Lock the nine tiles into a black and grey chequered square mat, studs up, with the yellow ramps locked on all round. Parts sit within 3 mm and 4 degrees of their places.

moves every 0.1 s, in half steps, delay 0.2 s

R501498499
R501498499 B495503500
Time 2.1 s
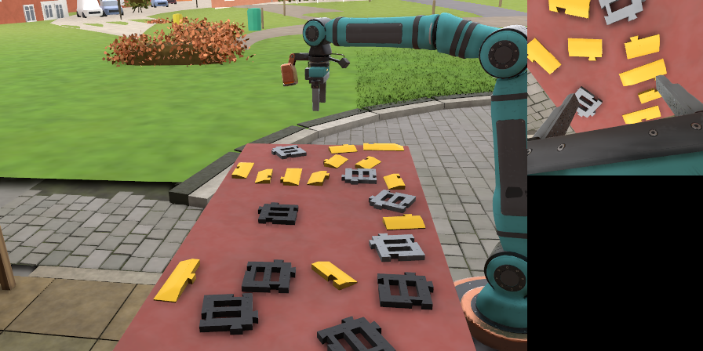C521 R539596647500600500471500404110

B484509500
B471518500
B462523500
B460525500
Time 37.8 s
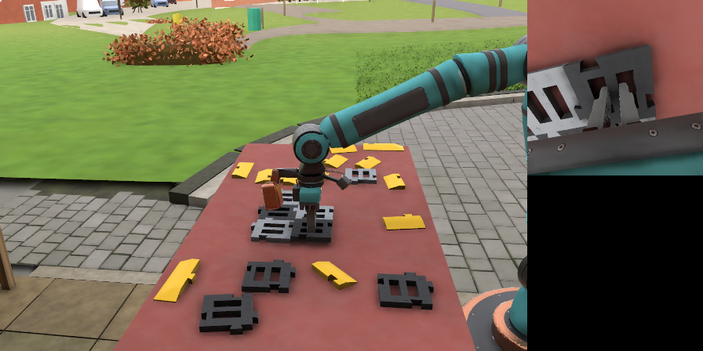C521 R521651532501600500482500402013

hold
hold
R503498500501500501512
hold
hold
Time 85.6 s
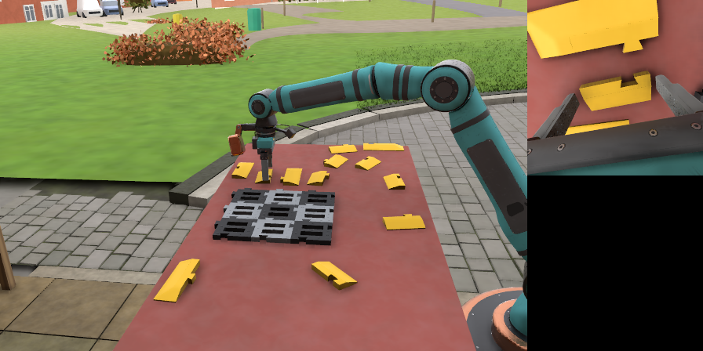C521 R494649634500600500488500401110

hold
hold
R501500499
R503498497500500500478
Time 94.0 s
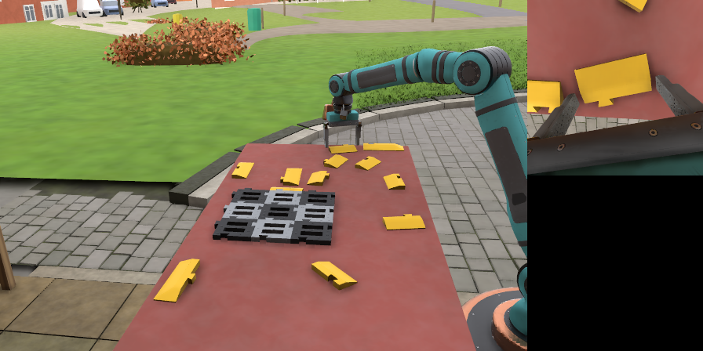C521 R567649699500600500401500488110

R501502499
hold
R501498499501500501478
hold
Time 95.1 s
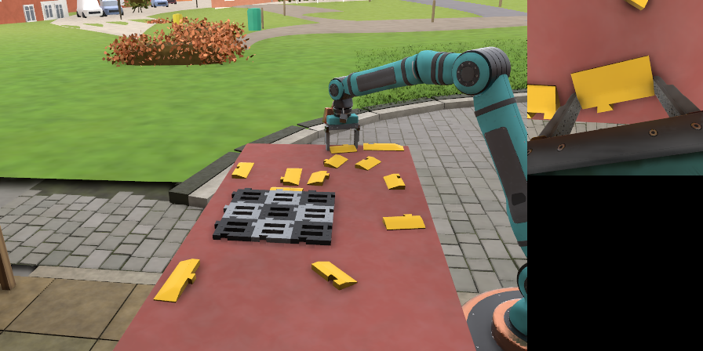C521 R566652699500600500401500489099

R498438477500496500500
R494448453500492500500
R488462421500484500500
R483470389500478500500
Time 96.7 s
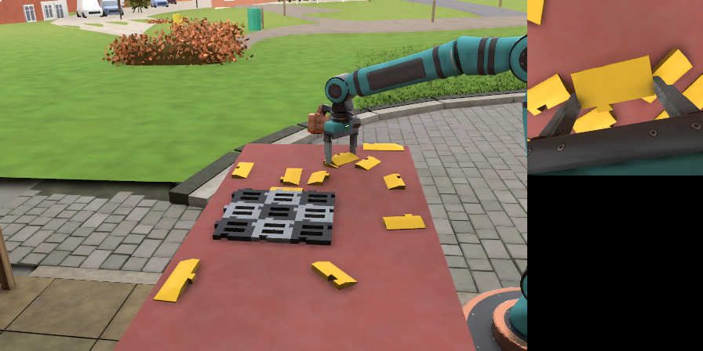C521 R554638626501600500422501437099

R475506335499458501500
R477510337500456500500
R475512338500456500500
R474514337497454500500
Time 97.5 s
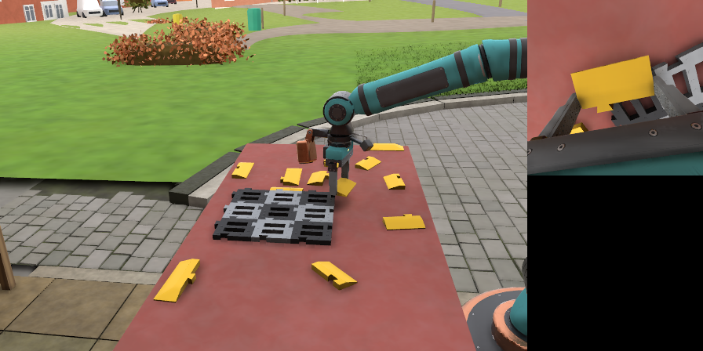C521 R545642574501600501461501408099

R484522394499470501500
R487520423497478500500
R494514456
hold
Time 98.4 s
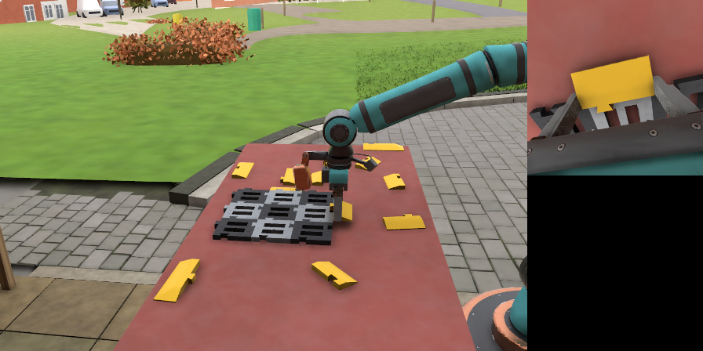C521 R541647553500600500482500402099

R504502502
R503504503
R501506501
R500506500
R500506497
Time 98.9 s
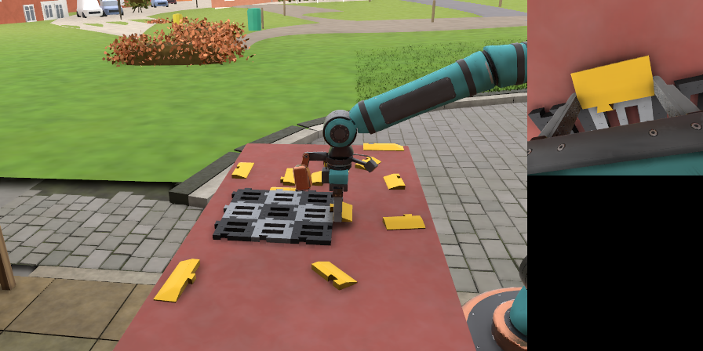C521 R541648553500600500482500402099

R500508497
R500514500
R500518500
R501520501
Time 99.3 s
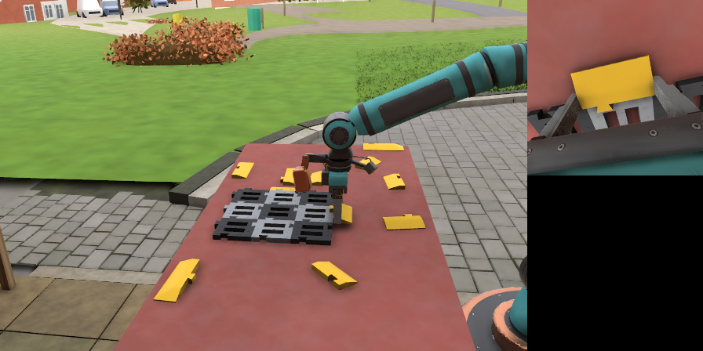C521 R541649553500600500482500402099

hold
R503502500
hold
hold
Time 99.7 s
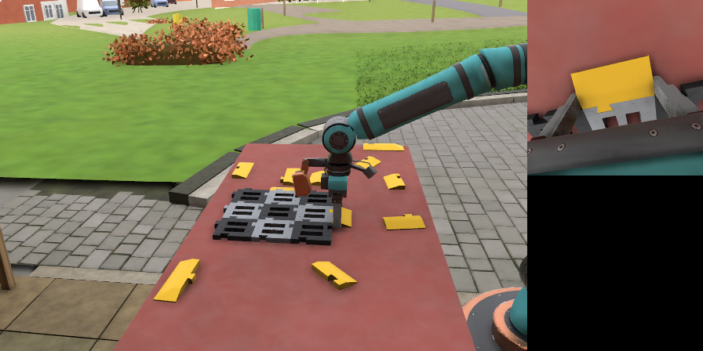C521 R541652553500600500482500402099

R501500499500500500511
hold
hold
hold
R501482501
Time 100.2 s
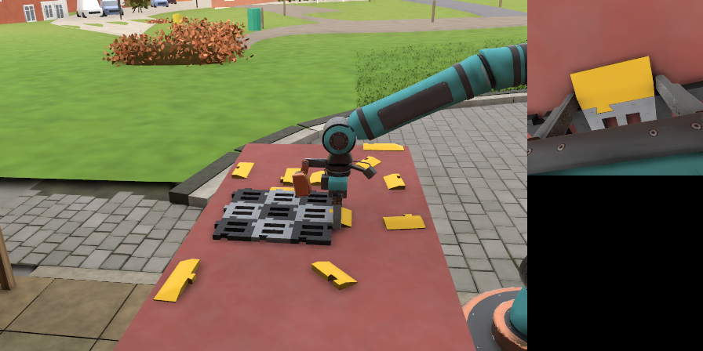C521 R541652553500600500482500402110

R501456501
R503442511
R505444531500504500500
R509456564500508500500
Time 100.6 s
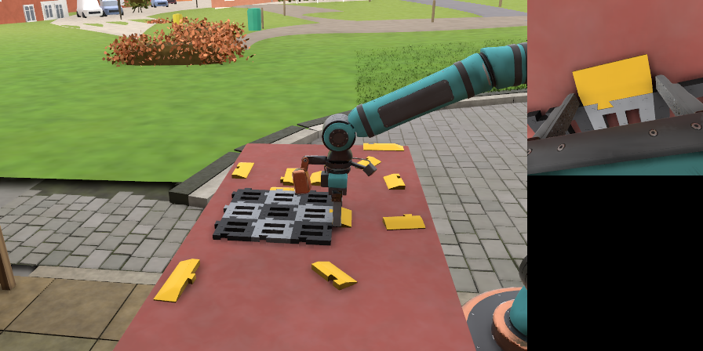C521 R541648554500600500482500402110

R511464598500512500500
R514470628500516500500
R517472647500518500500
R519478659500520500500
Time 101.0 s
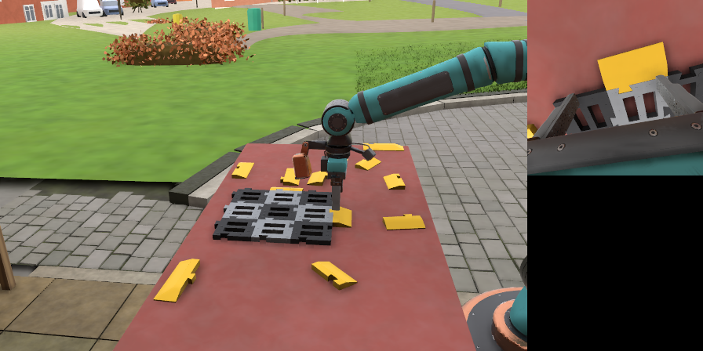C521 R542641566500600500476500403110

R521482666501520501500
R521488669503520500500
R521492669503518500500
R519498667501518499500
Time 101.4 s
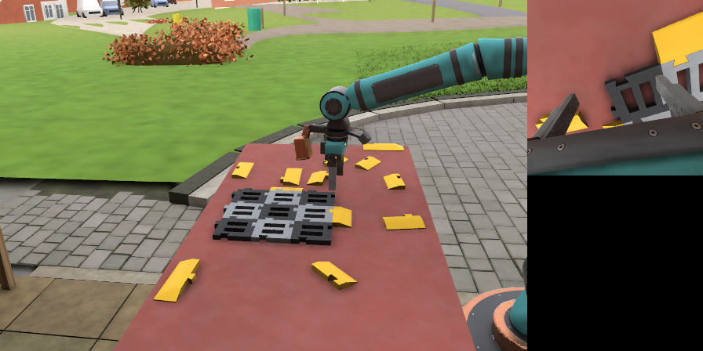C521 R545638592500600499466499406110

R519502667501516499500
R519506667503516500500
R521510669503514500500
R519516667503514500500
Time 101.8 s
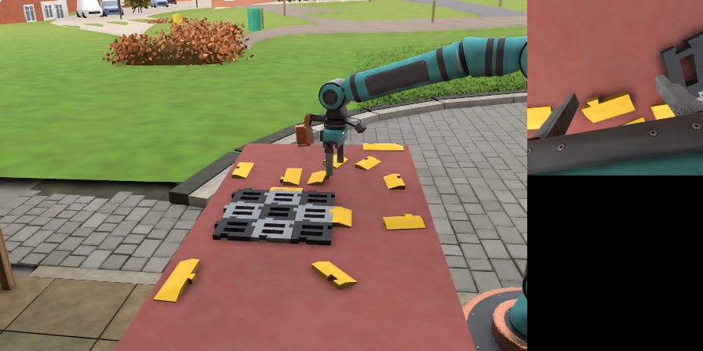C521 R548638615500600499458499409110

R519520667501512499500
R518524660501510499500
R518528649501510499500
R516528623
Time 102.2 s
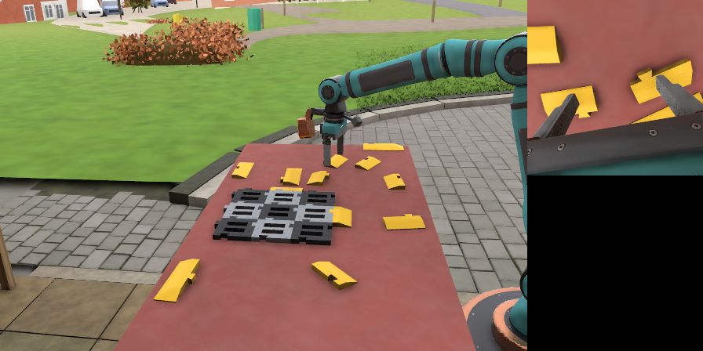C521 R551642645500600499451499413110

R511528592503506500500
R507522560
hold
hold
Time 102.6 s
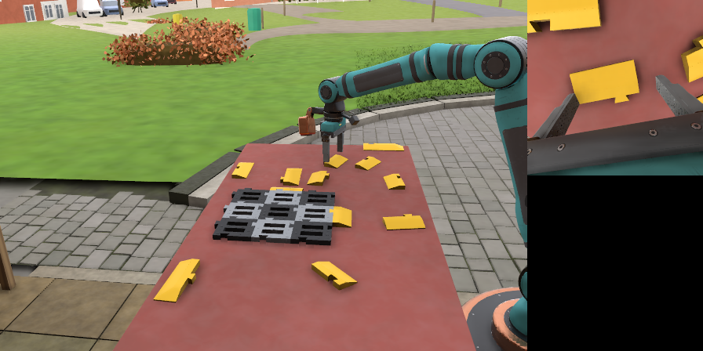C521 R553646663500600500447500415110

hold
hold
R500506500
R500514500
R501520499
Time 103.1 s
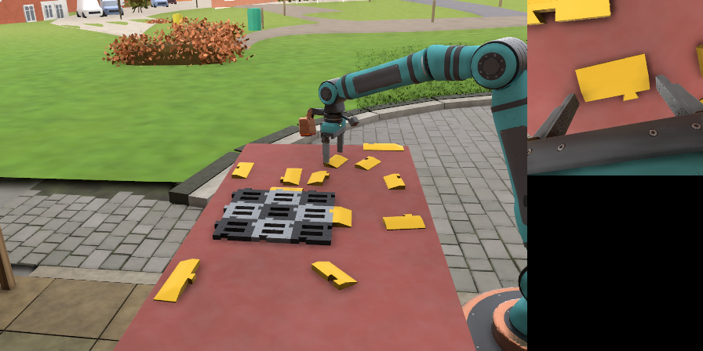C521 R553647664500600500447500415110

R501522499
R501516499
R501510499
hold
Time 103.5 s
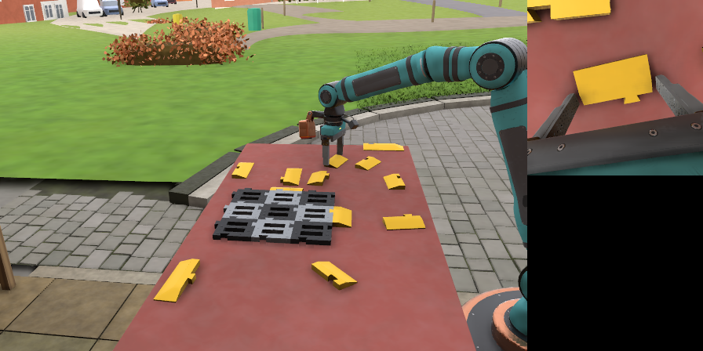C521 R553651664500600500447500415110

hold
R501498499500500500478
hold
hold
hold
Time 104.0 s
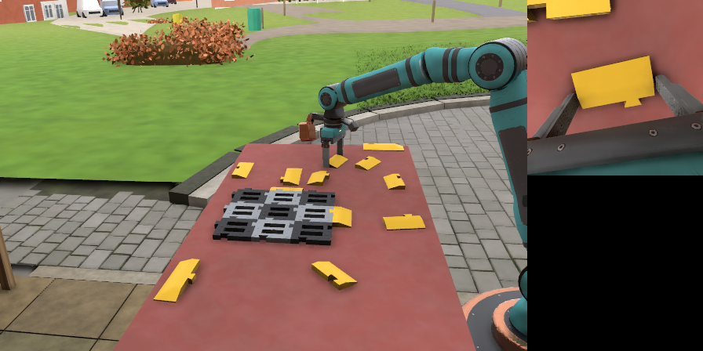C521 R553652665500600500447500415110

hold
hold
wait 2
R500470497
R500446494
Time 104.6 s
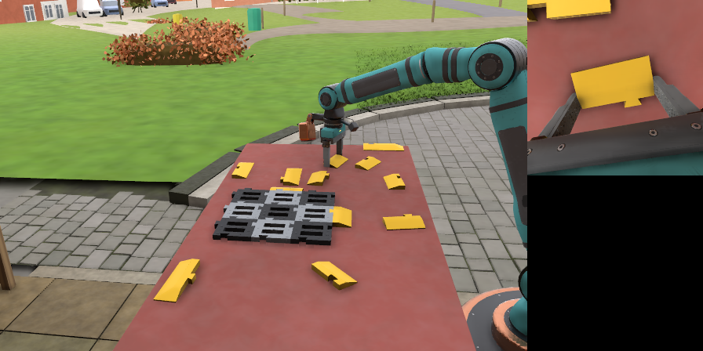C521 R553652665500600500447500415099

R493438476500506500500
R485448453500512500500
R469462419500520500500
R458470390500526500500
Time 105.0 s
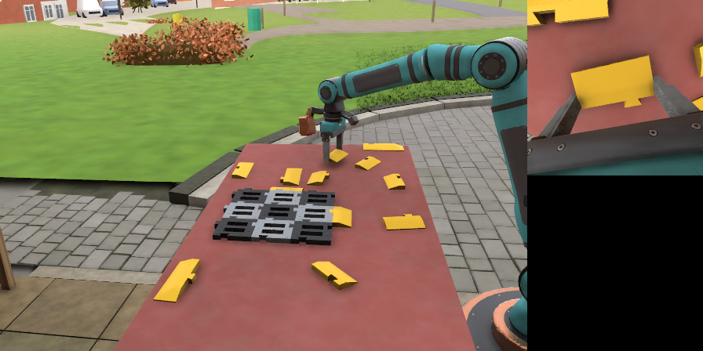C521 R552644662500600500445500416099

R446474366500532500500
R442476350500534500500
R440480342499536501500
R438484340499536501500
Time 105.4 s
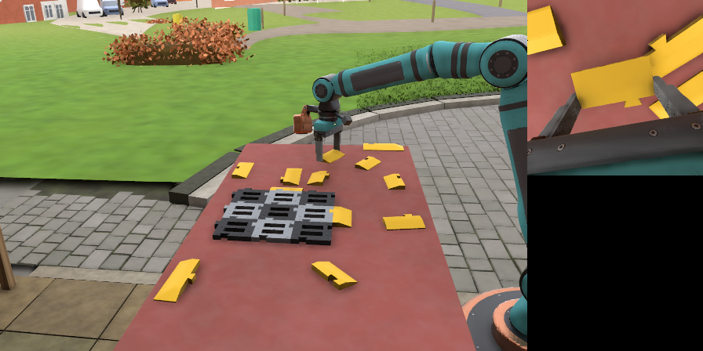C521 R544640643501600500432501426099

R437486339499538501500
R437490339499536501500
R435490337500536500500
R437492336500536500500
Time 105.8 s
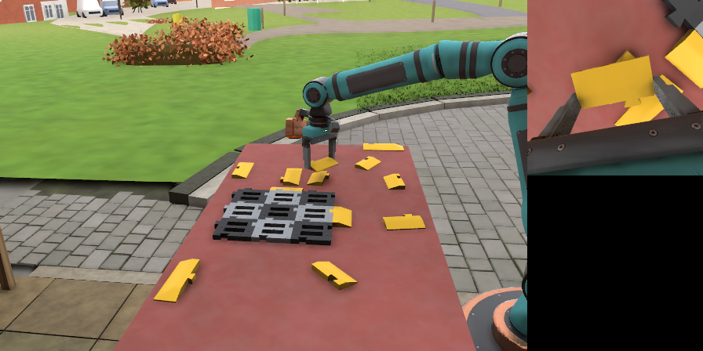C521 R534638618501600500419501442099

R437496336499536501500
R438500337499536501500
R437502339499536501500
R437504339499536501500
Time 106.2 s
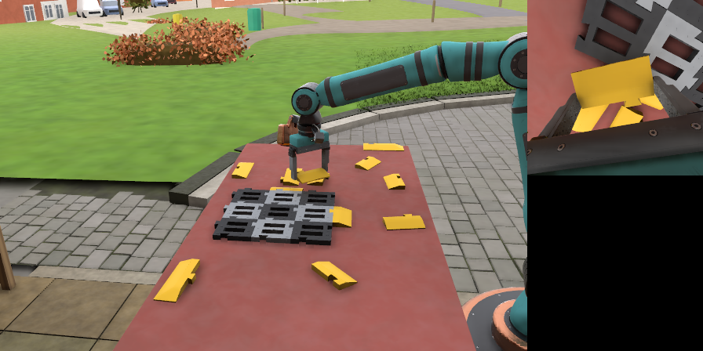C521 R523638592500600501409501459099

R437508339499536501500
R437510339499536501500
R437512339497538500500
R437514339497538500500
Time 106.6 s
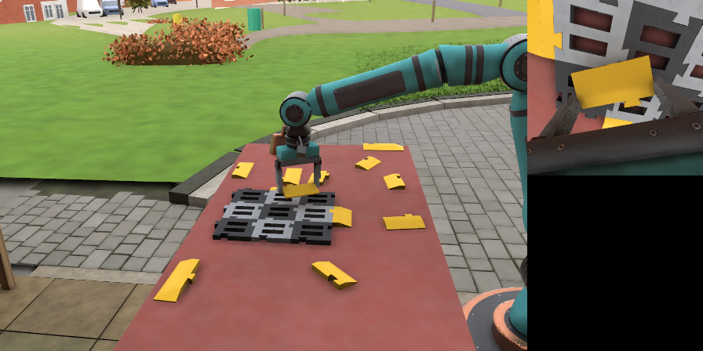C521 R513639567500600501402500478099

R437516339497538500500
R438520340500538500500
R442522350500536500500
R446524366499532501500
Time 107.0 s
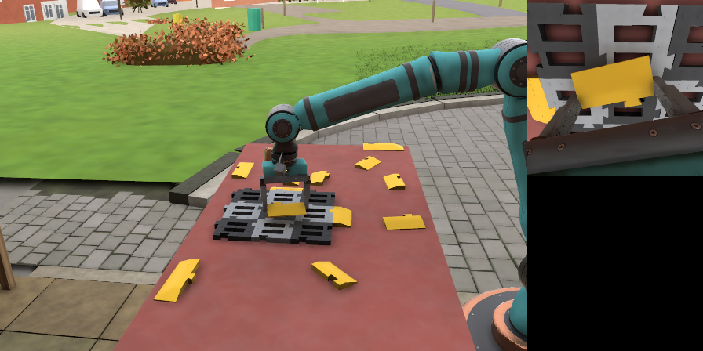C521 R503642541501600500400501499099

R458524396499526501500
R470522426499518501500
R484514457
R492506480497506500500
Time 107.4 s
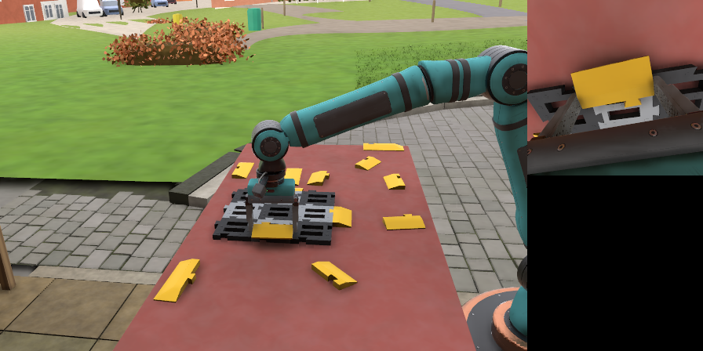C521 R495646523500600501401500515099

hold
hold
R503498500500500500500
hold
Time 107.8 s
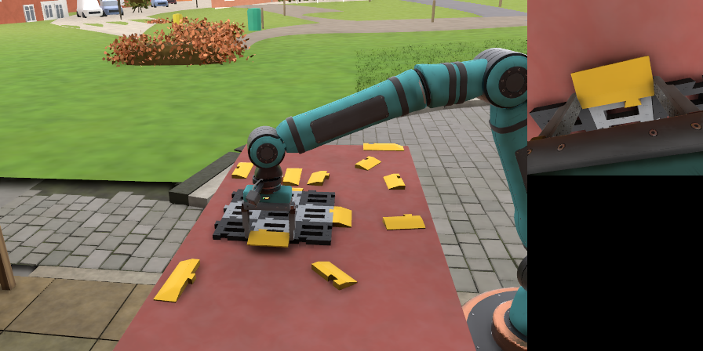C521 R494647520500600500402501517099

hold
R503498500
R503502500
R503504500
R501506501
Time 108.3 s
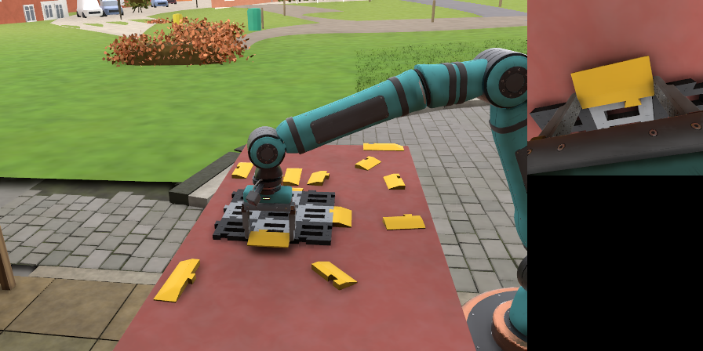C521 R494648520501600500401501517099

R498504504
R500506506
R501512504
R503516503
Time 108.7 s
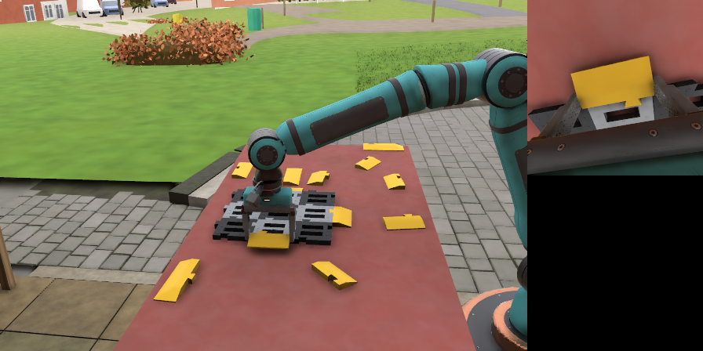C521 R494649520501600500401501517099

R503518500
R503516500
R503506500
hold
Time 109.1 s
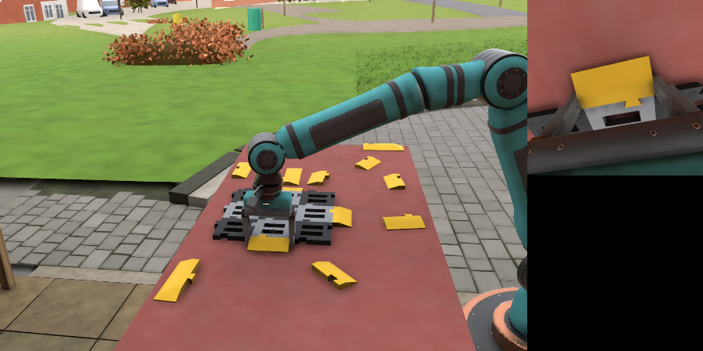C521 R494652520501600500401501517099

R501500501
hold
hold
R501500501500500500511
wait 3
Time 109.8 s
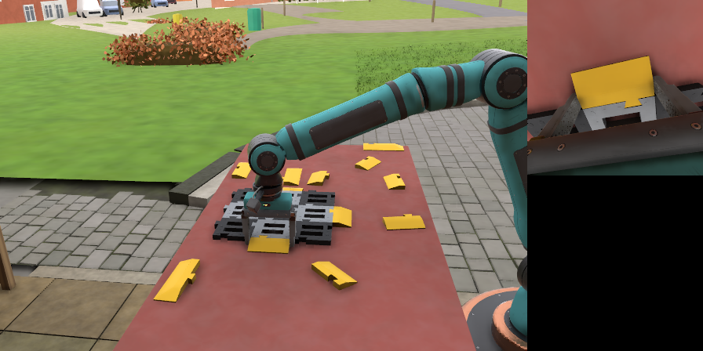C521 R494652520501600500401501517110

R503480500
R503456500
R509438495500506500500
R520438481500514500500
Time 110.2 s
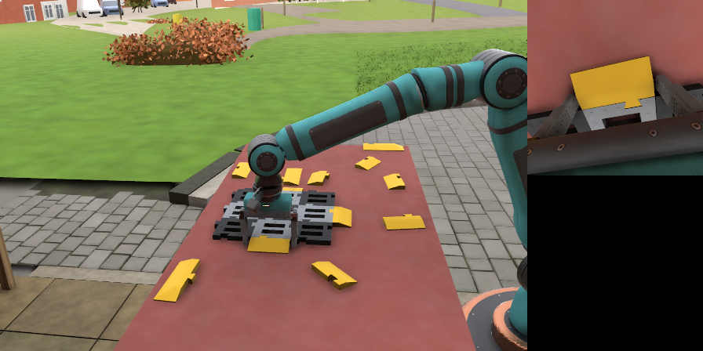C521 R494652520501600500401501517110

R538450458500528500500
R558460436500544500500
R574468418500556500500
R585478404500566500500
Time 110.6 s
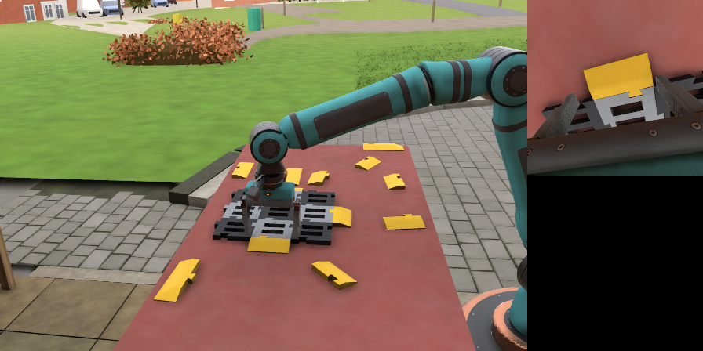C521 R497643516501600500404501526110

R591490396500570500500
R593504392500572500500
R591514396500568500500
R585526404499562499500
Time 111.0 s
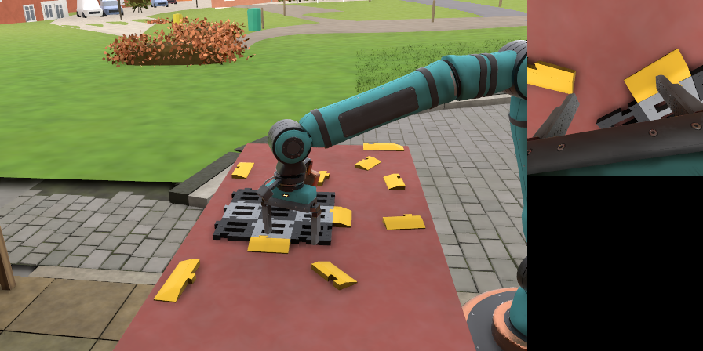C521 R510640501500600500419500559110

R572532419497552500500
R555536439497538500500
R538528461499526499500
hold
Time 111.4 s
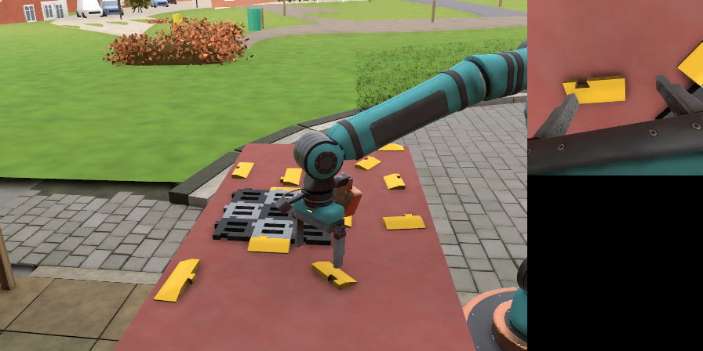C521 R522644486500600500443500582110

R510508493
hold
hold
hold
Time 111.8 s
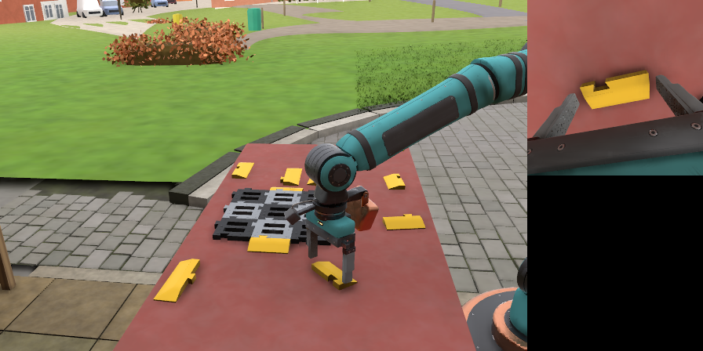C521 R525647482500600500450500587110

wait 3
R503496503
hold
hold
R501504501
R501512501
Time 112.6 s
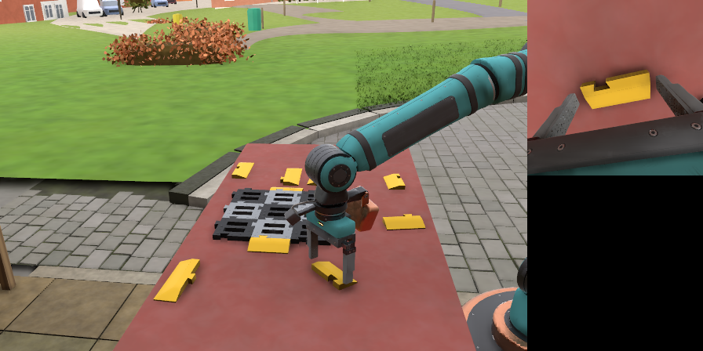C521 R526647482501600500450501587110

R501520501
R503522503
R503518503
hold
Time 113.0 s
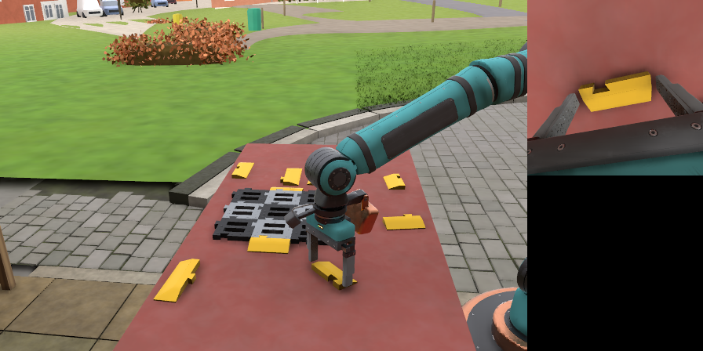C521 R526649482501600500450501587110

hold
hold
R503498500499500501478
hold
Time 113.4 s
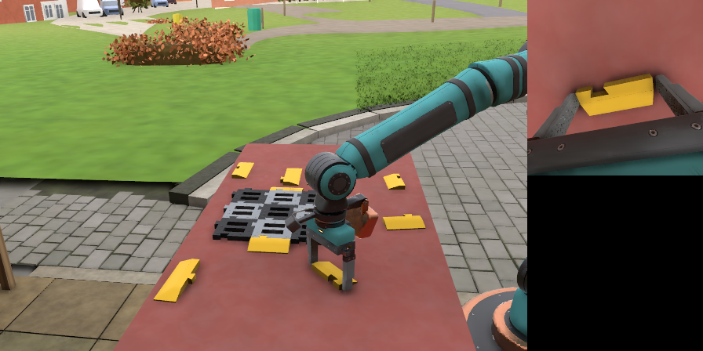C521 R526652483501600500450501587110

hold
R501498501
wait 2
R501470501
R500446503500498500500
